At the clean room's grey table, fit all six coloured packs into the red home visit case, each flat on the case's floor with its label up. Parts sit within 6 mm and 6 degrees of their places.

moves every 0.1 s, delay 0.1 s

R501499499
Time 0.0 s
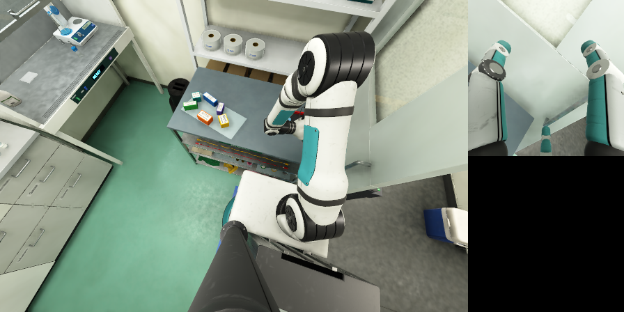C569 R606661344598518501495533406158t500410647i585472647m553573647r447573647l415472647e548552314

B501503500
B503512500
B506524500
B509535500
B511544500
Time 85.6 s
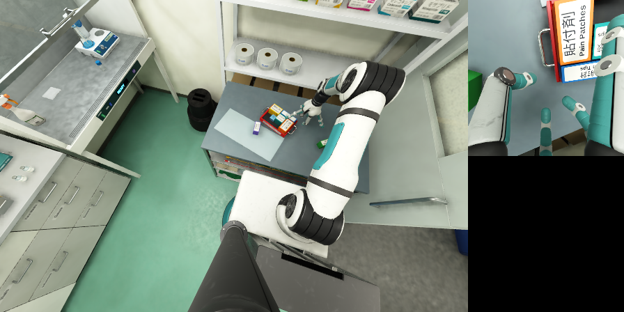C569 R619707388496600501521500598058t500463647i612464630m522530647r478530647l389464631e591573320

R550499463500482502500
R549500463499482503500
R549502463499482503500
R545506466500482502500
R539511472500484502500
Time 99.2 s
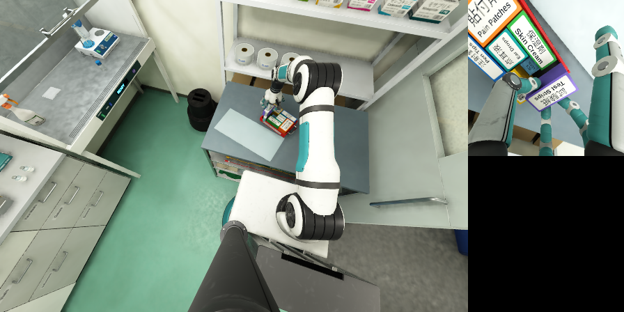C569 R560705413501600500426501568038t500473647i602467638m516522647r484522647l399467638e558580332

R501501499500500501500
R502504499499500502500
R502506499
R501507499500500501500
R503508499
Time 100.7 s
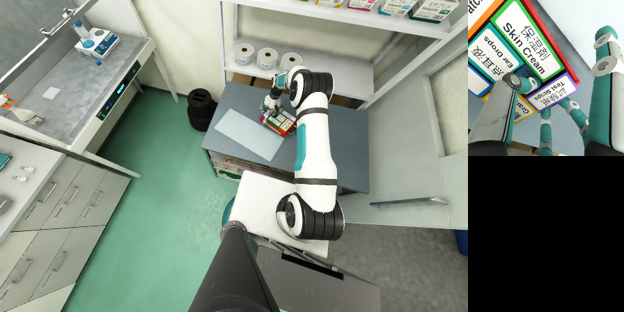C569 R562718413499600499426500568038t500473647i602467638m515521647r484521647l399467638e559590335

hold
R501500498t500503499m499498499r501499499
R501501499t500501500m500500501r501500500
R500501499t500499500m500501500r500501500
Rm501501500r499501500
R500498498t500499500
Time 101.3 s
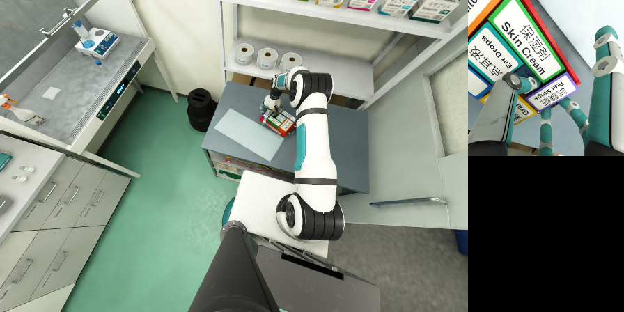C569 R561719413499600499426500568040t500472647i602467638m516523647r483523647l399467638e559590335

R501497498t500499500m501501500r498501500
R501492499t500495500i501500500m503504500r497504500l499500500
R501487499t500495500i505498496m504504500r497504500l494498496
R501482499i508498494l492498494
R501480498i507498494l492497493
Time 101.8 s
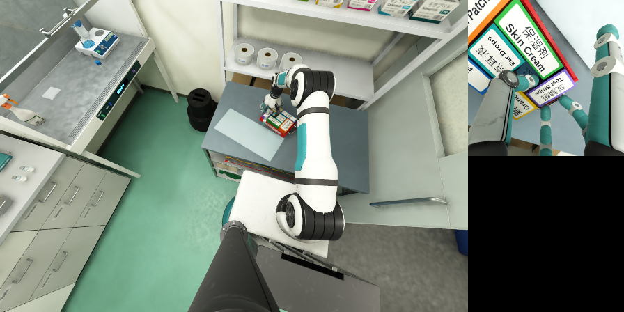C569 R562714413499600499426500568050t500467647i606465635m519526647r480526647l395466635e559587334

R501486498i506498495m500501499l494498495
Rl496498496
Ri503499498l497499498
hold
R500499499t500498499m501501500r499502499
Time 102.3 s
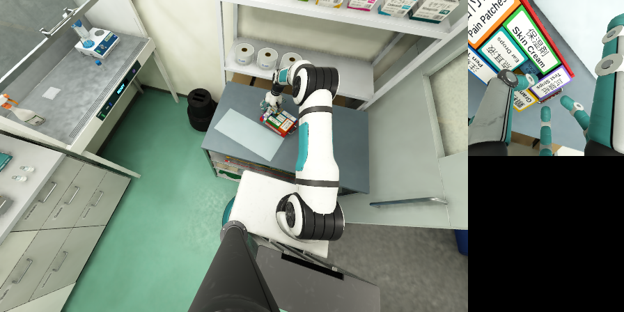C569 R562711413499600499426500568051t500466647i612463630m519527646r480527647l387463629e559584333

Rt500495499i501500499m503504500r497504499
Rt500492500m505507500r495507500
Rt500490500m507509500r494509500
Rt500489500m507510500r493510500
Rt500489500m507510500r493510500
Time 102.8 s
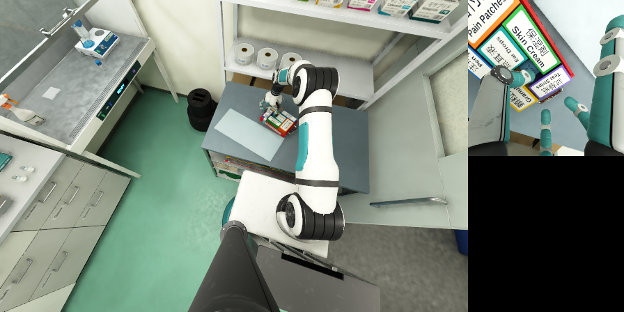C569 R561711413499600499426500568073t500455647i611464631m526536647r474536646l387463629e559584333

Rt500489500m507510500r493510500
Rt500489500m507510500r493510500
Rt500488500m507510500r493510500
Rt500488500m507509500r493510500
Rt500488500m507509500r493509500
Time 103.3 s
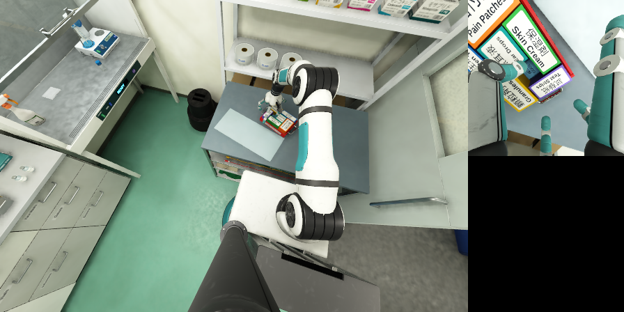C569 R561711413499600499426500568109t500437647i611464631m536550647r463550647l387463629e559584333

Rt500489500m507509500r493509500
Rt500489500m507510500r493509500
Rt500488500m507510500r493510500
Rt500488500m507510500r493510500
Rt500490500m507509500r493510500
